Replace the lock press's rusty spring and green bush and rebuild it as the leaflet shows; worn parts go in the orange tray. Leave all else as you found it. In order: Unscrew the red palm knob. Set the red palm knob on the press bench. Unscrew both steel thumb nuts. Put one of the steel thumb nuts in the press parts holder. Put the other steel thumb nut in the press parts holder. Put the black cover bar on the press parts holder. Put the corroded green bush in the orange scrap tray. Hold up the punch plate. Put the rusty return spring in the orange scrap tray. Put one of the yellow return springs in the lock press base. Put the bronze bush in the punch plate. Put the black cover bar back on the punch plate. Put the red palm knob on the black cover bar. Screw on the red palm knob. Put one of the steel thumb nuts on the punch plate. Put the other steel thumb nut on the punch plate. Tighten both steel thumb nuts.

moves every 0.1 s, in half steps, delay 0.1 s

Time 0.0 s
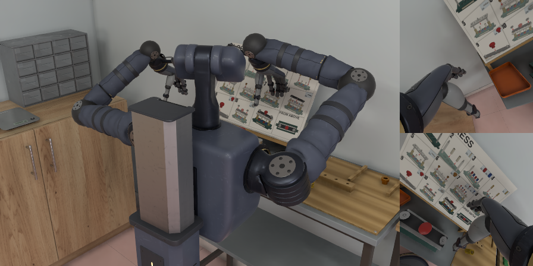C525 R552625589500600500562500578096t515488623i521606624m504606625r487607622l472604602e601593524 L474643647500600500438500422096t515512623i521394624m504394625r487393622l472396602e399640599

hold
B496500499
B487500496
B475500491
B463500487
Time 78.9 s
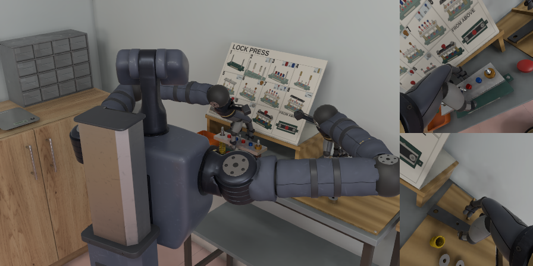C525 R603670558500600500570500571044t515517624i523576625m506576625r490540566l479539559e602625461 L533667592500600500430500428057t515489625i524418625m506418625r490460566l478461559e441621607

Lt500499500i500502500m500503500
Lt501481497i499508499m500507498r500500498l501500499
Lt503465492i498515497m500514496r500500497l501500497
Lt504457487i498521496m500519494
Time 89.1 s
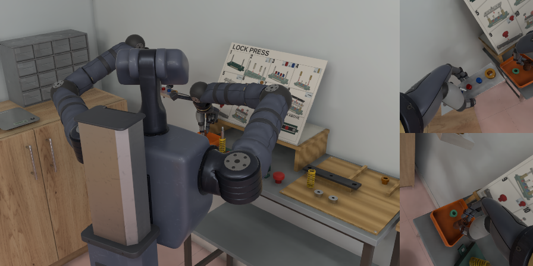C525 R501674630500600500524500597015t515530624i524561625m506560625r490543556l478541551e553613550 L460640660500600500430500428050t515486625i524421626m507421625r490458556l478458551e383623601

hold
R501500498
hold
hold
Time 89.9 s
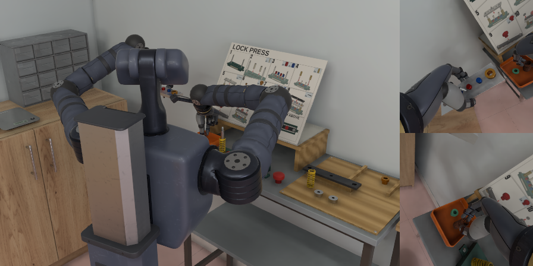C525 R501675630500600500524500597017t515529624i524561625m506561625r490543556l478541551e554614550 L460641660500600500430500428050t515486625i524421626m507421625r490458556l478458551e383623601

Rt500497500i500504500m500504500
Rt500496500i500505500m500504500
Rt500488500i500513500m500514500r500500503l500500503 Li499523495m498522493
Rt500491500m500512500r500499504l500499503
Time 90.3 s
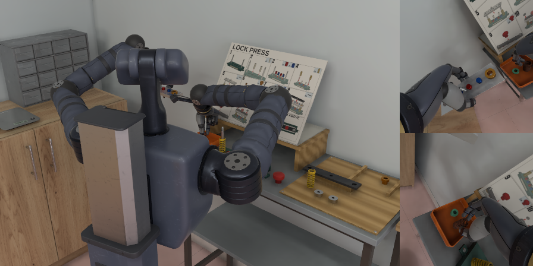C525 R501675630500600500524500597025t515525624i524566625m506565625r490543556l478541551e554614550 L460640660500600500430500428050t515486625i524421626m507421625r490458556l478458551e383623601

Rt500494500r500498507l501498506
Rr500499504l500499504
R499498498r500500504l500500503
R499488498r500500502l500500502
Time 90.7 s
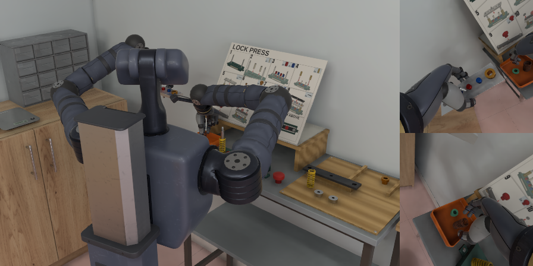C525 R501675630500600500524500597043t515517624i524576625m506576625r490541562l478540557e554614550 L460640660500600500430500428050t515486625i525421626m505421625r490458556l478458551e383623601

R499474498500502500500r500500502
R503456497500506500500r500500502
R507444494500508500500r500500502l501500501
R518432482500512500500
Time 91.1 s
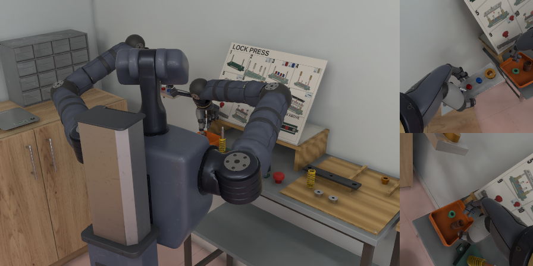C525 R501668630500600500527500596044t515517624i524576625m506576625r490541565l478540558e553611549 L460641660500600500430500428050t515486625i525421626m505421625r490458556l478458551e383623601

R531426470500516500500r500499501
R551434454500520500500l500499501
R568450439500522500500
R579468429498522501500
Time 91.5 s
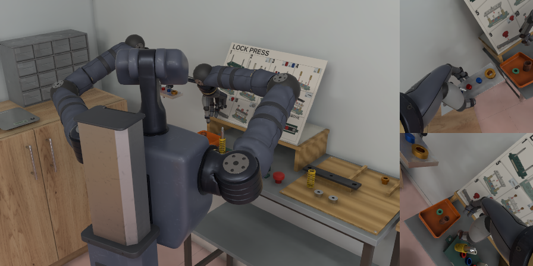C525 R510654622500600501539499592044t515517624i524576625m506576625r490540566l479539559e558602544 L460641660500600499430500428050t515486625i525421626m505421625r490458556l478458551e383623601

R583482426498522501500
R585492425498522501500
R585498425500522500500
R584500424500522500500
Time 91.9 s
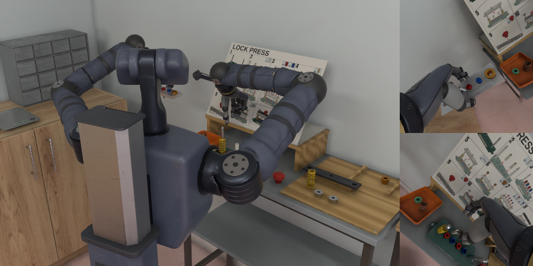C525 R528650606500600501554500584044t515517624i524576625m506576625r490540566l479539560e572598531 L460641660500600499430500428050t515486625i525421626m505421625r490458556l478458551e383623601

R584500424498522499500
R584500424498522499500
R585502425498522501500e550504421
R587504425498522501500e546508416
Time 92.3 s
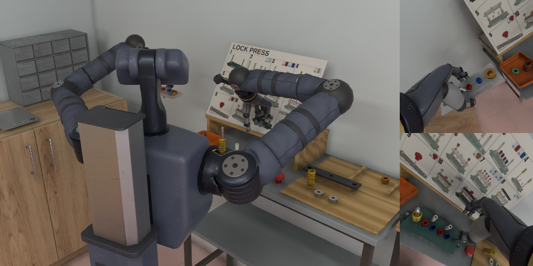C525 R545650590500600501567499574044t515517624i524576625m506576625r490540566l479539560e585598515 L460641660500600499430500428050t515486625i525421626m505421625r490458556l478458551e383623601

R584506424498522501500e543516417
R584512424498522499500e540522415
R583516428499522498500
R581520429499522498500
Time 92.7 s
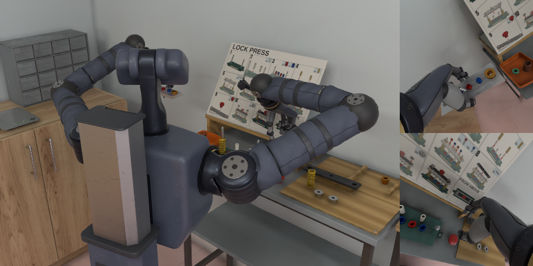C525 R564652574500600500578500562044t515517624i524576625m506576625r490540566l479539560e594601497 L460640660500600500430500428050t515486625i525421626m505421625r490458556l478458551e383623601

R576522432498520501500
R568522439498518501500
R558520448500516500500
R546520458499512498500
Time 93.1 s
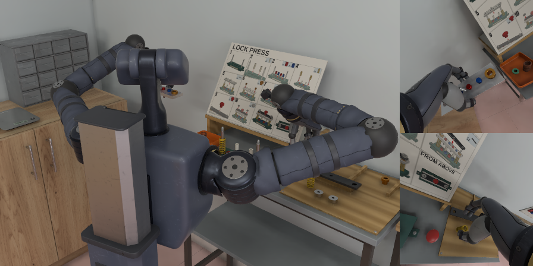C525 R580657560499600500586500550044t515517624i524576625m506576625r490540566l479539560e600610479 L461640660500600500430500428050t515486625i525421626m505421625r490458556l478458551e383623601

R535522469499510498500
R522520481500508500500
R512516490
R505508494500502500500
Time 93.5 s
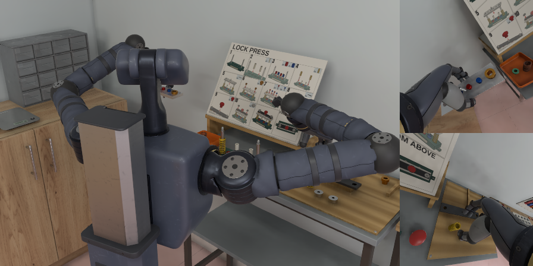C525 R586661554500600501590500544044t515517624i524576625m506576625r490540566l479539560e601616471 L460640660500600500430500428050t515486625i525421626m505421625r490458556l478458551e383623601

hold
hold
hold
R500508500
R499518498e499500502
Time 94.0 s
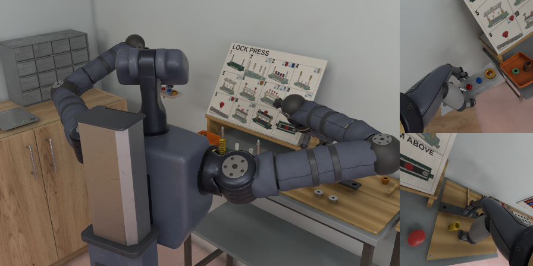C525 R587662554500600501590500544044t515517624i524576625m506576625r490540566l479539560e602616470 L460640660500600500430500428050t515486625i525421626m505421625r490458556l478458551e383623601

R499530496e499502502
R499538496
R499540496
R499536496
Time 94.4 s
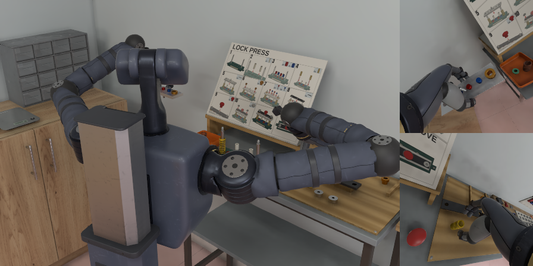C525 R586669553500600500590500544044t515517624i524576625m506576625r490540566l479539560e602617470 L460640660500600500430500428050t515486625i525421626m505421625r490458556l478458551e383623601

R499526498
R499516498
R499508498
hold
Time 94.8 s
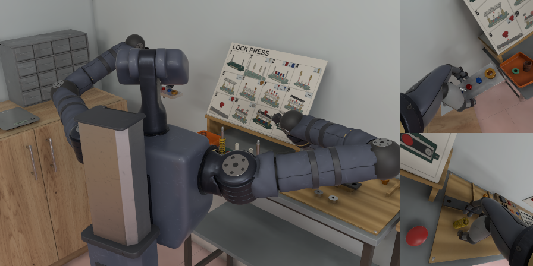C525 R586674553500600500590500544044t515517624i524576625m506576625r490540566l479539560e602620470 L460640660500600500430500428050t515486625i525421626m505421625r490458556l478458551e383623601

hold
Rt500504500i500496500m500495500
Rt500512500i500488500m500488500
Rm500488500
Rt500510500i500488500m500487500 Lt503457485i497524494m501522493
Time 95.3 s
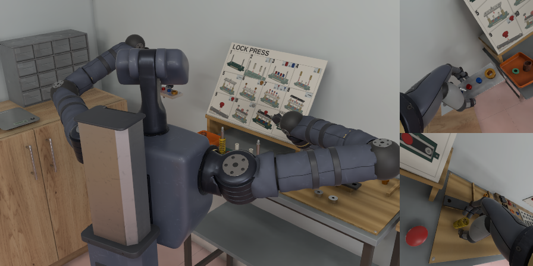C525 R586675553500600500590500544030t515524624i524569625m506569626r490540566l479539560e602620470 L460640660500600500430500428050t515486625i525421626m505421625r490458556l478458551e383623601

Rt500509500i500495500m500494500
Rt500502500i500495500m500495499
Ri499499499m500498498
Rt501506497i499496498m500495497r500500498l500501498
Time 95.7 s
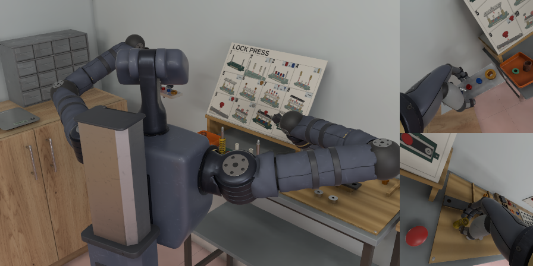C525 R586674553500600501590500544018t515529625i524562626m506562626r490540566l479539560e602620470 L460640660500600500430500428050t514486624i524422625m507421625r490458556l478458551e383623601

Rt501513496i499495498m500494497r500500497l501500497
Rt501514496i499494498
R499498498m500494498r500500497l501501497
R499488498r500500497l501500497 Lt505457486i497523495
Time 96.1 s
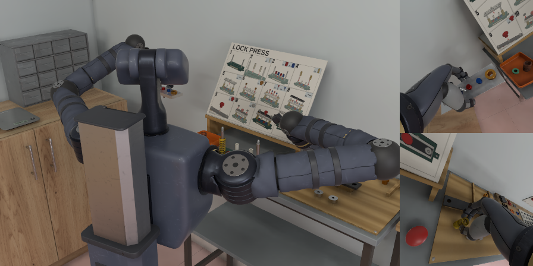C525 R586675553500600500590500544016t515530624i524562625m506561625r490540564l479539557e602620470 L460640660500600500430500428050t514486624i524422625m507421625r490458556l478458551e383623601

R500476500m500493498
R498462501500496500500r500500497l500500498
R494452502498494501500
R486444508500492500500i499493498r500501497l500500498
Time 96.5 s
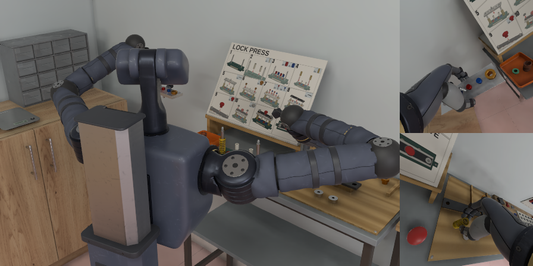C525 R586669553500600500589500545016t515530624i524562625m507561625r490540560l479539554e602619470 L460640660500600500430500428050t514486624i524422625m507421625r490458556l478458551e383623601

R475442515500490500500
R463444523500488500500r500501498l500501498e492462529
R455446530500488500500e488454539 Lt506456486
R444448537500488500500
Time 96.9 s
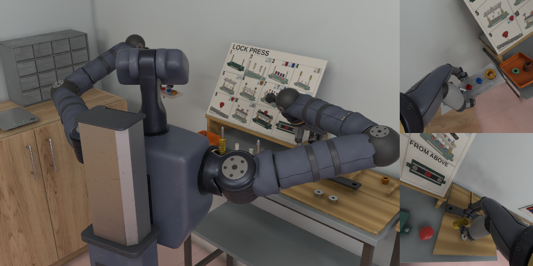C525 R580656557500600500585500552016t515530624i524561625m507560625r491541558l479540552e601613473 L461640660500600500430500428050t514486624i524422625m507421625r490458556l478458551e383623601

R435452542500486500500r499501499l500501499
R428452546500484500500
R426452546500484500500
R428456546500486500500r500502499l500501500
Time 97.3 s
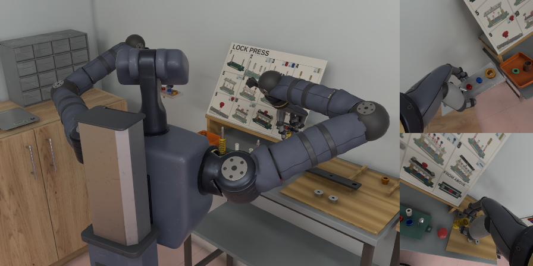C525 R566646567500600500579500561016t515530624i524561625m507560625r490542557l478541551e597603486 L461640660500600500430500428050t516486624i524422625m507422625r490458556l478458551e383623601

R433462542500486500500e466460556
R442474538501488502500e470466546
R451486531501490502500
R461502524502492499500
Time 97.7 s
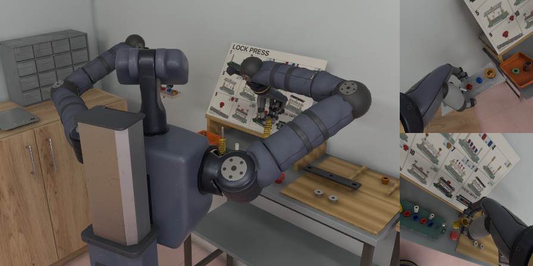C525 R552639576500600499573500568016t515530624i524561625m507560625r490543556l478542551e590594499 L460640660500600500430500428050t516486624i524422625m507422625r490458556l478458551e383623601

R471514517502494499500
R486518508501496502500
R495516504501496502500
hold
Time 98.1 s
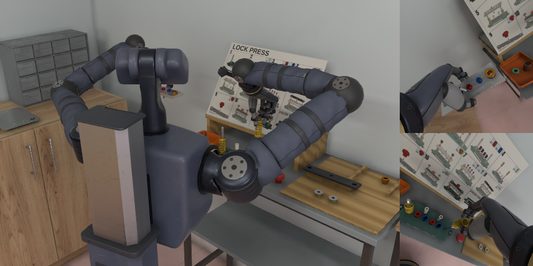C525 R546642580500600500570500571016t515530624i524561625m507560625r490543556l478542551e587593505 L460641660500600500430500428050t516486624i524422625m507422625r490458556l478458551e383623601

R501502498
hold
hold
R499502496 Lt503456486i498523495
R501504496
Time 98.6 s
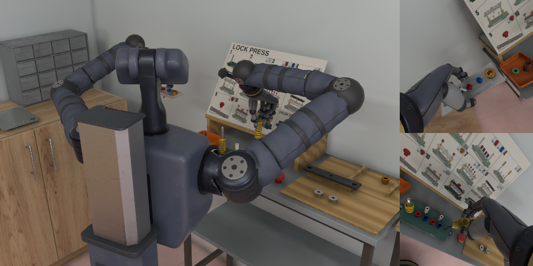C525 R546642580500600500570500572016t515530624i524561625m507560625r490543556l478542551e588594505 L460640660500600500430500428050t516486624i524422625m507422625r490458556l478458551e383623601

R501510496
R499516498
R500520500
R500522500
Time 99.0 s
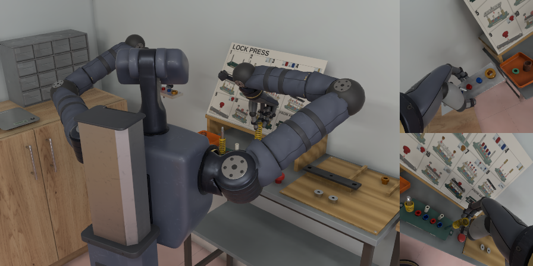C525 R546645579500600500570500572016t515530624i524561625m507560625r490543556l478542551e588595505 L460640660500600500430500428050t516486624i524422625m507422625r490458556l478458551e383623601

R499532498
R499542498
R501552498t502513496i499495499m499493497
R500556500
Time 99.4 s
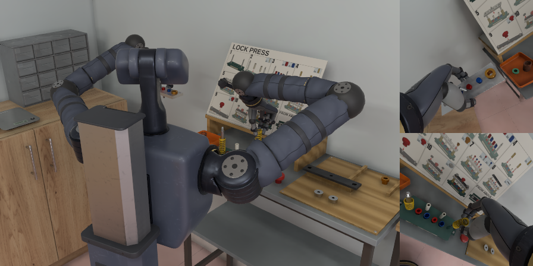C525 R546652579500600500570500572016t515530624i524561625m507560625r490543556l478542551e589598507 L460640660500600500430500428050t516486624i524422625m507422625r490458556l478458551e383623601

R500556500e501518512
R499554498
R499546498t501512497i499493498
R499536498
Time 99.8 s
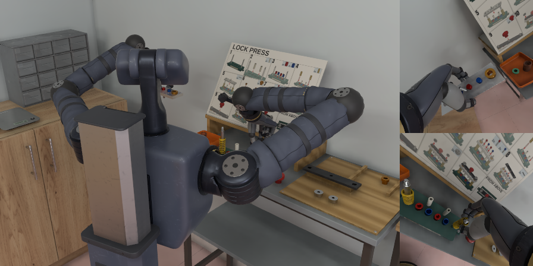C525 R546664580500600500570500572015t516531624i524562626m506560625r490543556l478542551e590602509 L460641660500600500430500428050t516486624i524422625m507422625r490458556l478458551e383623601

R500526500
R500518500
hold
hold
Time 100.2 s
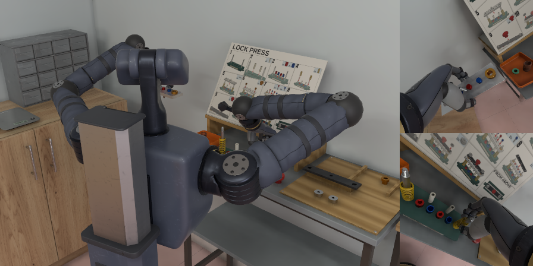C525 R546671580500600500570500572015t516530624i524562625m506560625r490543556l478542551e591605511 L460640660500600500430500428050t516486624i524422625m507422625r490458556l478458551e383623601

R501500498t500509497i499495498m500496498
Rt500503499i500498499m500498499
Rt500499500i500501500m500501500
R500498500t500498500i500503500m500502500
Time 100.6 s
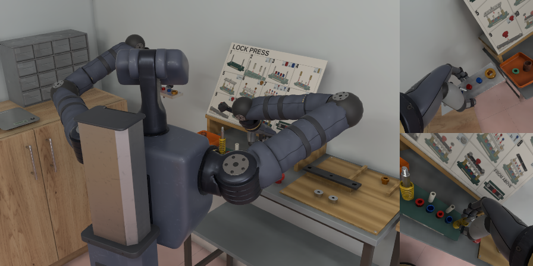C525 R546671579500600500570500572016t516530624i524561625m506560625r490543556l478542551e591605511 L460640660500600500430500428050t516486624i524422625m507422625r490458556l478458551e383623601

R500488500t500497500i500504500m500504500
R499476498t500496500i500505500m500504500
R499464498t500489500i500512500m500514500r500498504l501498503
R499458498t500491500i499511500r500499503l500499503
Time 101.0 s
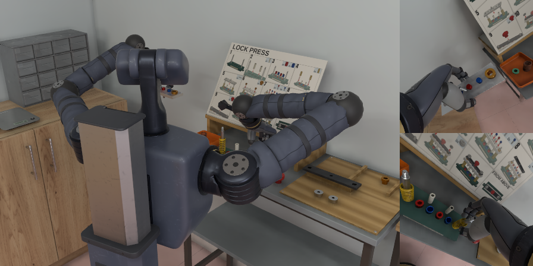C525 R546668580500600500570500572023t515526624i525566625m506564625r490543556l478542551e591604510 L460641660500600500430500428050t516486624i524422625m507422625r490458556l478458551e383623601

R499454498r500498507l500499504
R501454498r500499504l500499502
R507452496500502500500r500500504l501497504
R516454491r500500502l501498503
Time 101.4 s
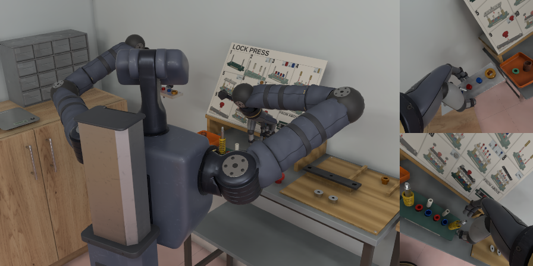C525 R546659579500600500570500572043t515518624i524576625m506576625r490541562l478540555e590601508 L460640660500600500430500428050t516486624i524422625m507422625r490458556l478458551e383623601

R536464479500504500500r500500502l501499503e512490457
R556478465500506500500r500500502e524502439 L501496498
R576496453500506500500r500500502e534522423 L509496489
R589510447500506500500r500499501l500501501e537538412 L519496480
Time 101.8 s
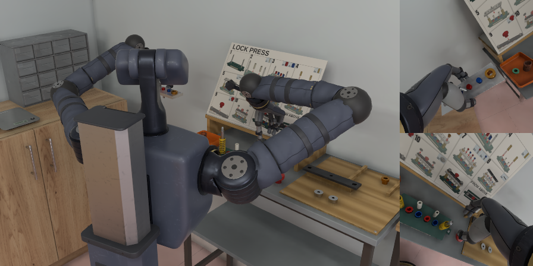C525 R554651575500600500572500570044t515517624i524577625m506576625r490541565l479538558e593599499 L460641660500600499430500428050t516486624i524422625m507422625r490458556l478458551e383623601

R595518445500506500500r500499501e533546407 L531496470
R596520445499508498500 L543496461
R596520445499508498500 L556496448
R598520449500508500500 L566496439
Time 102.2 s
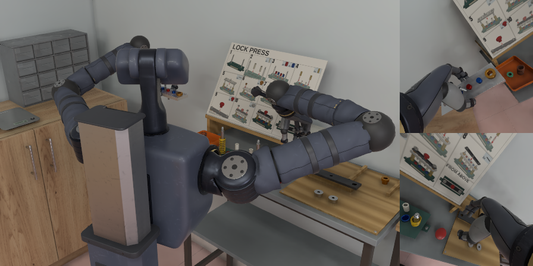C525 R574654564500600500575500566044t515517624i524577625m506576625r490540566l479539559e600609479 L467641654500600500430500428050t515486624i524422625m507422625r490458556l478458551e384623601

R601520460500508500500 L576496430
R605522474499508498500 L579496427e539482514
R607522488499508498500 L581498427e546480514
R610520497500508500500 L581498427e552480514
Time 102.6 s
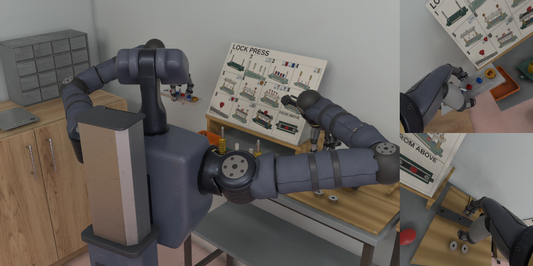C525 R596659555500600500579500562044t515517624i524577625m506576625r490540566l479539559e601620463 L482641639500600500430500428050t515486624i524422625m507422625r490458556l478458551e392620604

R609518504500508500500 L580498425
R608520506501508498500 L580498425
R606518507501508498500e502500506 L580498425
R602518508502506499500e502494514 L580498425
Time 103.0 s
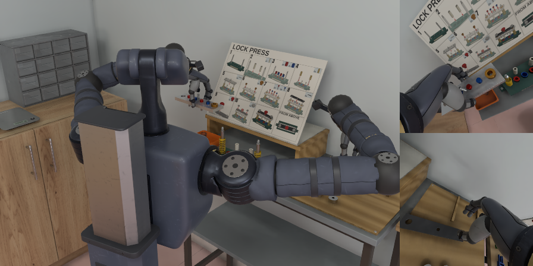C525 R620663555500600500582501557044t515517624i524577625m506576625r490540566l479539559e601624460 L500641623500600500430500428050t515486624i524422625m507422625r490458556l478458551e405616607

R592514509502506499500 L579498427
R579514506501506498500 L579498427
R562516505501504498500 L576496430e583476491
R545516506501504498500 L570496434e578480488
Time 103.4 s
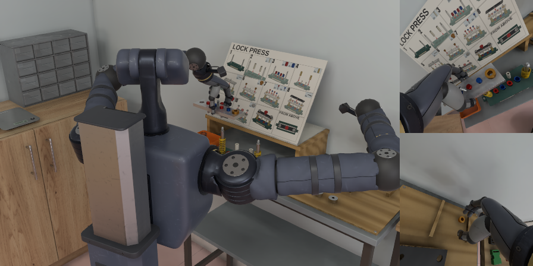C525 R640667556500600500585501553044t515517624i524577625m506576625r490540566l479539559e602623464 L517641607500600500430500428050t515486624i524422625m507422625r490458556l478458551e423612608

R528516502 L560500443e569486486
R513514502500502500500 L549508454e555492488
L530522468e536502494
L516534483e518510499
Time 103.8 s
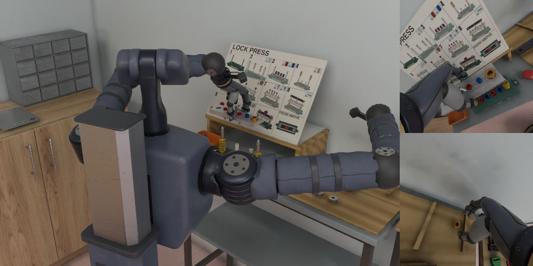C525 R647671557500600500586500551044t515517624i524577625m506576625r490540566l479539559e602623467 L531642595500600500430500428050t515486624i524422625m507422625r490458556l478458551e438609605

L506540492
L501538498
L499528498
L498518501
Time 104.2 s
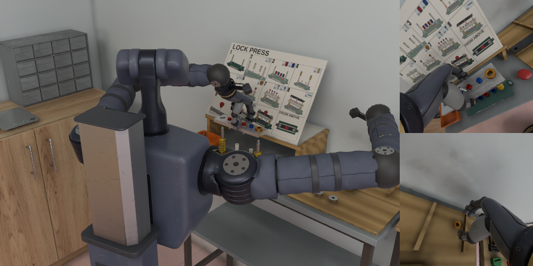C525 R647671557500600500586500551044t515517624i524577625m506576625r490540566l479539559e602623467 L534651592500600500430500428050t515486624i524422625m507422625r490458556l478458551e441612605

hold
hold
hold
R499508498
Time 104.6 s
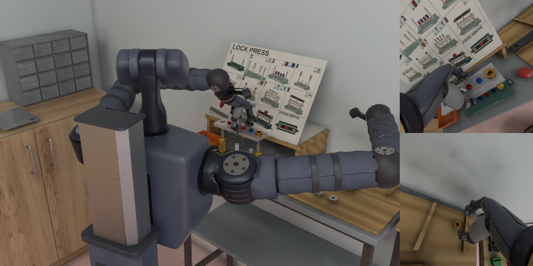C525 R647671557500600500586500551044t515517624i524577625m506576625r490540566l479539559e602623467 L533654592500600500430500428050t515486624i524422625m507422625r490458556l478458551e441614606

R500520500
R502532499
R502538499
R501540498
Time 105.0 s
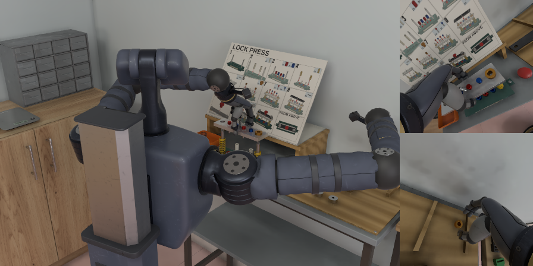C525 R648675557500600500586500551044t515517624i524577625m506576625r490540566l479539559e603624467 L533654592500600500430500428050t515486624i524422625m507422625r490458556l478458551e441614606

R501534498
R499526498
R500516500
hold
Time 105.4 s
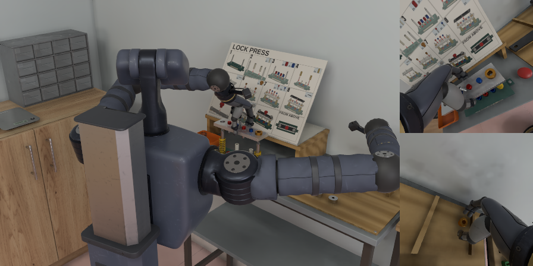C525 R648683557500600500586500551044t515517624i524577625m506576625r490540566l479539559e603626467 L533654592500600500430500428050t515486624i524422625m507422625r490458556l478458551e441614606

hold
hold
hold
Li499522495m498522493
hold
R498498501
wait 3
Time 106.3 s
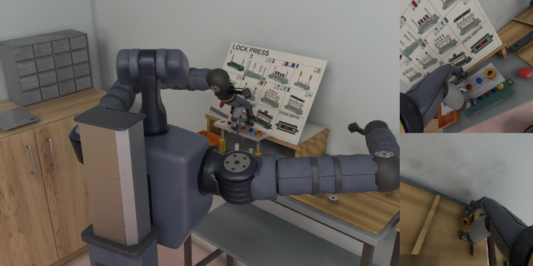C525 R648684557500600500586500551044t515517624i524577625m506576625r490540566l479539559e603626467 L533654592500600500430500428050t515486624i525422625m506422625r490458556l478458551e441614606

L499498498
L498500501
L498504501
L498506501
L499506498
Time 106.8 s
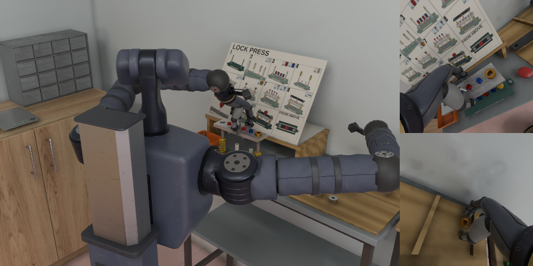C525 R648684557500600500586500551044t515517624i524577625m506576625r490540566l479539559e603626467 L533655593500600500430500428050t515486624i525422625m506422625r490458556l478458551e441614606

L499506498
L499508498
L500508500
L500508500
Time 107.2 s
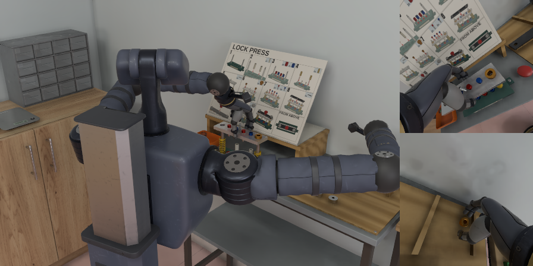C525 R648684557500600500586500551044t515517624i524577625m506576625r490540566l479539559e603626467 L533657592500600500430500428050t515486624i525422625m506422625r490458556l478458551e441615606

L500508500
L499508498
L498508499
L498508501
